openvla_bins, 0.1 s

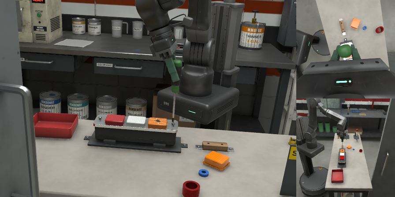R 85 -70 1052, 34 91 25, -22 34 -91, 32. Base. Camera 546, 5 -93 -36

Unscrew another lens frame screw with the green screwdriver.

128 127 128 126 169 144 0 128 128 128
